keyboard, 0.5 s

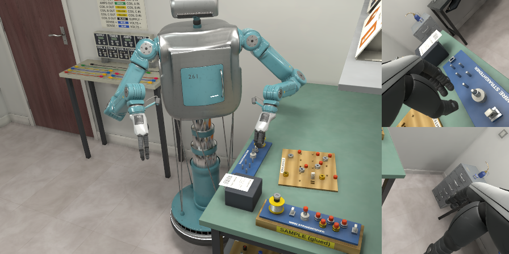R -231 757 1185, 0 100 0, 12 0 -99, 96, tips 15 -12 123, 21 106 124, 4 106 125. L 242 865 1339, 0 100 0, 46 0 89, 18, tips 15 -30 125, 24 -64 126, 7 -63 125. Base. Camera 1778, -4 49 87, 100 7 0

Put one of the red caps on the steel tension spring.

L> d95 f5 s57 q14
